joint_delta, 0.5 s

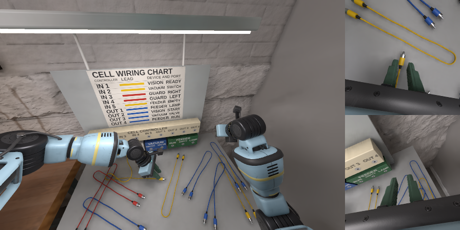R joints 37 13 -12 120 10 -105 18, 513 -238 249, 66 -1 -75, -1 -100 0, 21. L joints 89 32 -113 97 94 -42 -34, 414 74 56, -3 -43 -90, -100 5 1, 21. Torso joints 519. Base. Head 0 34. Camera 97 0 642, 83 0 -56, 0 -100 0

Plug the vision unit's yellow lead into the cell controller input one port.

L452468501446489519472500 B500500500
